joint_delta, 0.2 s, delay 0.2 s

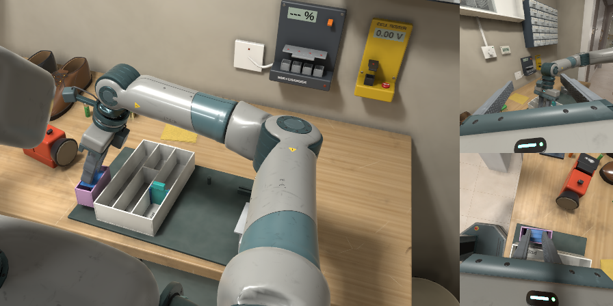R joints 80 2 -85 85 -98 72 -7, 577 207 90, 1 37 -93, 100 -2 0, 29. L joints 13 40 32 135 -82 71 -11, 499 302 362, 64 -76 -7, -76 -64 3, 128. Torso joints 773. Base. Camera -114 -241 806, 75 15 -64, 23 -97 5

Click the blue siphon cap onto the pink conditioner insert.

R540526533485546535469471 L500500499500499500500500 B500500500
